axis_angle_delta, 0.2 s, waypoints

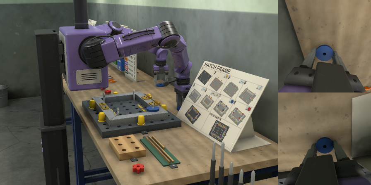R 531 -50 835, 0 -1 -100, 4 -100 1, 57. L 596 429 836, 0 0 -100, -97 23 0, 57. Base. Camera -165 -1551 1384, 29 92 -27, 95 -30 -1

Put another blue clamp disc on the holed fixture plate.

right position: -0.7 0.1 3.0; rotation: 0.42 0.51 0.75 0.4; gripper: 4.6
left position: -0.8 -1.5 4.4; rotation: 0.24 0.00 0.97 0.5; gripper: 4.6
base: 0.1 0.0 0.0
